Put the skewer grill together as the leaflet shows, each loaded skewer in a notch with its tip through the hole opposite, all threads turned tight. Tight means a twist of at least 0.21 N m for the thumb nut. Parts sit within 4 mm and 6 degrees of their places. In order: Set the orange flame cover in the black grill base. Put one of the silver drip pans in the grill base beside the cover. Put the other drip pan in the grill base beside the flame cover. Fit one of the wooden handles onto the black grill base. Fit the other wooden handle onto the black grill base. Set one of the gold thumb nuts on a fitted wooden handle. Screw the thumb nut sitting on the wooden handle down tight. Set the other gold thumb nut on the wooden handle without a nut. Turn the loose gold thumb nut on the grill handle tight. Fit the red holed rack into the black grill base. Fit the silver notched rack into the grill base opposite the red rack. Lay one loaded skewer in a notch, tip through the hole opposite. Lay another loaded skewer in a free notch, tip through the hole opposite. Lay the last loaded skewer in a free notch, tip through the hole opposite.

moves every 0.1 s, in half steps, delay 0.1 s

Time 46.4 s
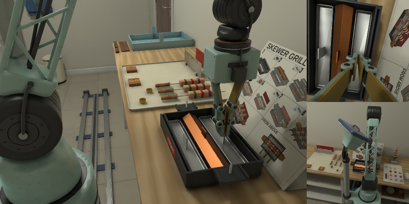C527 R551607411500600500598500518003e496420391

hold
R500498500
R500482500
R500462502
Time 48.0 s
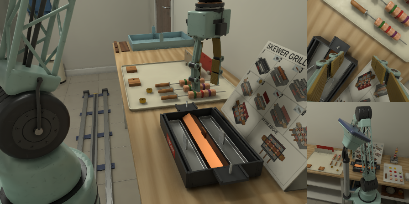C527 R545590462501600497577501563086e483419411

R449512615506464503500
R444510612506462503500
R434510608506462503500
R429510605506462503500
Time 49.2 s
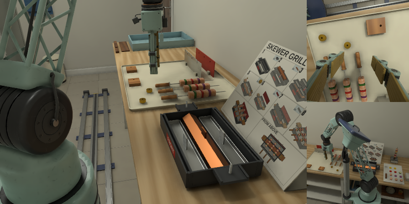C527 R498595525502600498508502600086e465430447

R403524558503470505500
R416534548503476505500
R444540531503484505500
R473540514
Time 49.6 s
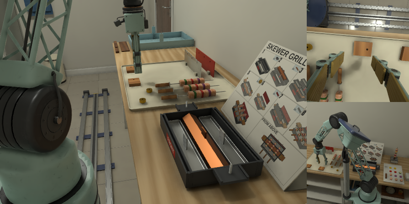C527 R478599538502600499486502599086e456433456

R491524503
R498508502504500503500
hold
hold
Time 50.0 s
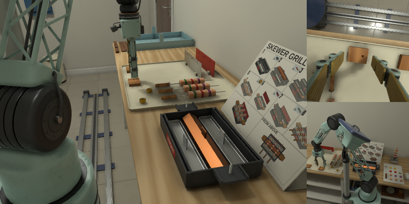C527 R475605540500600500483501599086e455436460

R500516500
R502530500
R502538500
R500534500
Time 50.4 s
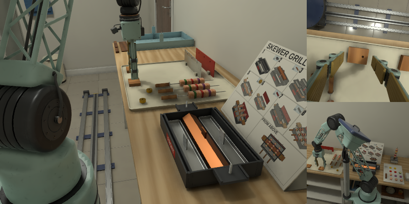C527 R475608540500600500483500599086e456437461

R500528500
R500524500
R500514500
hold
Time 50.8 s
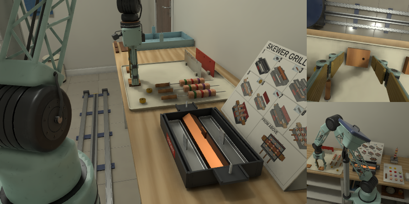C527 R475614539500600500483500599086e457440465

hold
R500498500500500500460
R500500500500500500460
R500500500500500500460
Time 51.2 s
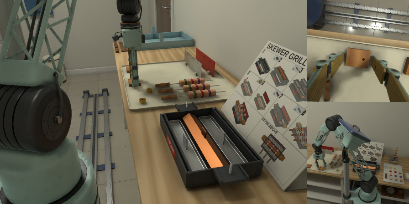C527 R475615540500600500483500599086e457440465

R500500500500500500460
R500500500500500500460
R500500500500500500490
R500500500500500500490
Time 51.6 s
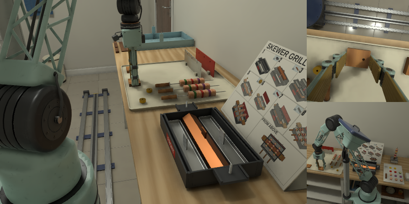C527 R475615540500600500483500599069e457440465

R500500500500500500490
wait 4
R502480500
R508458499500504500500
R534440492500518500500
R564440483500534500500
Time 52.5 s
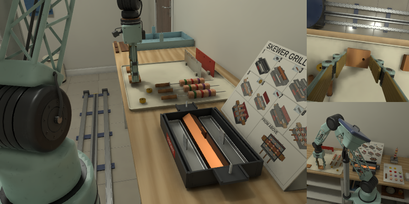C527 R477609539500600500486500599069e457438463

R594448474500550502500
R611462467498562500500
R619474458498570500500
R616474451498574498500
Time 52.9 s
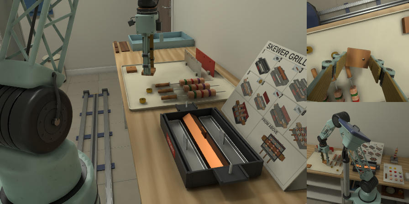C527 R497599533498600501525500597069e465434454

R609476444499574496500
R600478438497576495500
R591478431496578497500
R582478427496578497500
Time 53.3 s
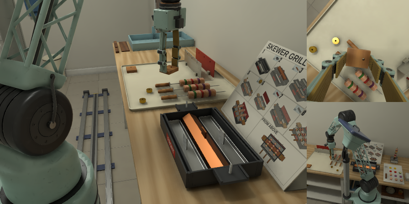C527 R520593521499600501573500568069e476431445

R571480421496578497500
R561480415496578497500
R550478409496576497500
R539480403496576499500
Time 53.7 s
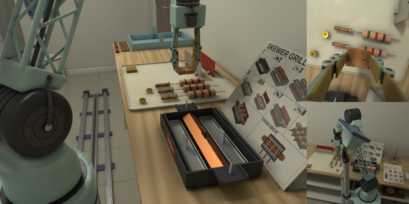C527 R535589504499600502599501516069e481427433

R530480400494578499500
R521478394494578499500
R507478390496578499500
R498478384496576499500
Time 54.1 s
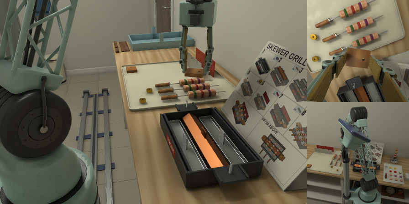C527 R541584482500600502591501459069e481421419

R489478378496576501500
R479478375494574501500
R471488375494572501500
R466502380494568501500
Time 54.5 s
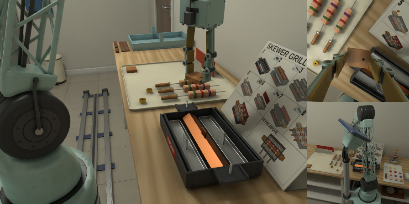C527 R538579456500600503555502416069e473414402

R467528399494556501500
R471550424493540503500
R483556458493522503500
R493546484496508501500
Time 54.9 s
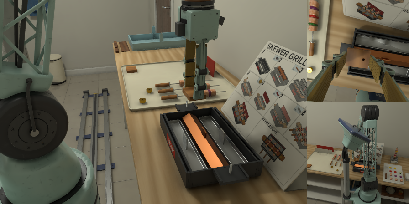C527 R532586437500600502520502402069e468411392

R496528497
hold
hold
hold
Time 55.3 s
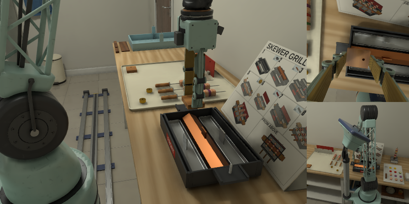C527 R531591436500600500519500402069e473413395

R500500500 B500501500
B500510500
B500524500
B500536500
B501541500
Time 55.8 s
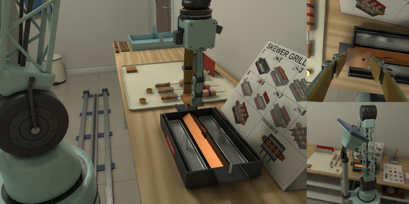C527 R530591440500600501519501402069e472413399

B501536500
B500523500
hold
hold
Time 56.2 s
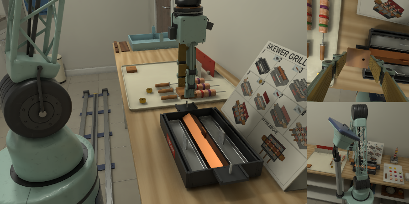C527 R527591455500600499519499402069e469413414

hold
hold
hold
hold
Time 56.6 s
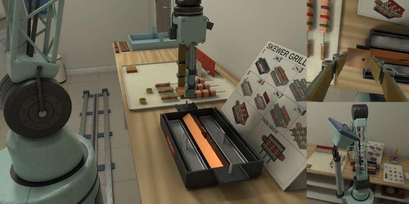C527 R528591454500600501519501402069e469413413

R500512502
R498524502
R498526502
R498520500
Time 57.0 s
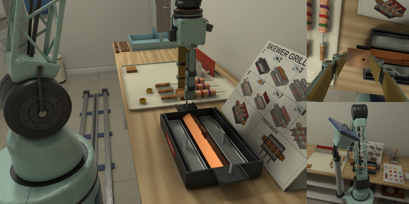C527 R528594455500600500519500402069e471413415

R500522500
R502528500
R500528500
R500522500
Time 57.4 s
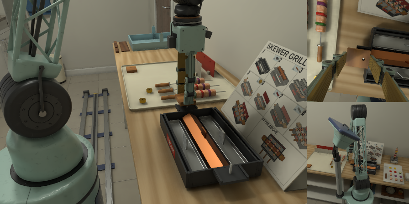C527 R527599455500600500519500402069e475415418

R500512500
hold
hold
hold
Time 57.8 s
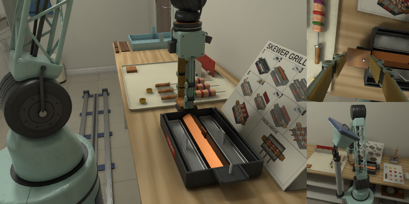C527 R527602455500600500519500402069e478416420

R498500500500500500512
hold
R500500500
hold
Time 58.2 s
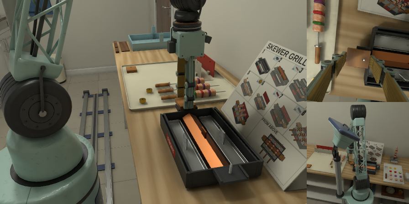C527 R527602455500600500519500402078e477416420

R500498500
R500482500
R501464504
R510454526
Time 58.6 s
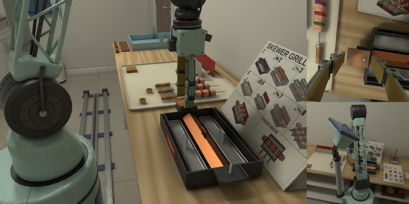C527 R527600455500600500519500402081e476416419

R519458554500500500505
R526474586
R526492608
R519504623
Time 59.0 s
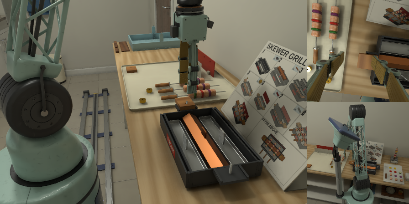C527 R531592468500600500519500402086e473415420

R505504625
R488506626
R475508621504502499500
R457510616
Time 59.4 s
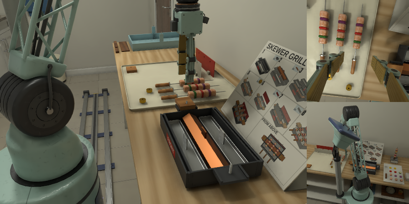C527 R531593494500600498519498402086e477421436

R442510612
R429512605
R420514598
R413516590
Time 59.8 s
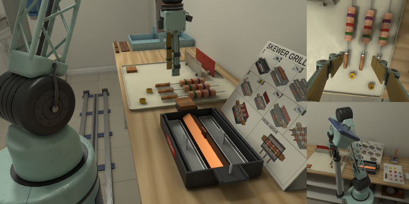C527 R519595517501600498518498402086e473425450

R410518586
R406518583
R403520580
R403520578
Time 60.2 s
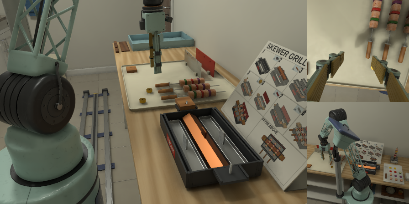C527 R499599535502600498518498402086e465428461

R405520579
R412524574
R421522567
R440516550503502505500
